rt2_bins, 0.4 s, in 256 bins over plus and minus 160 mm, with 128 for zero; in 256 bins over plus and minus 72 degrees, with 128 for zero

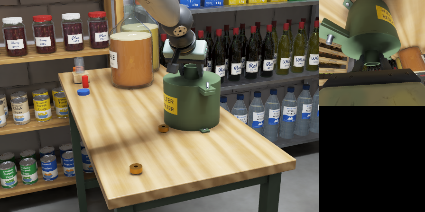R 709 148 153, 40 53 -75, -79 61 0, 44. Camera 271 -858 462, 30 89 -35, 94 -33 -2

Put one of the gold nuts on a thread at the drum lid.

0 127 128 129 128 128 128 115
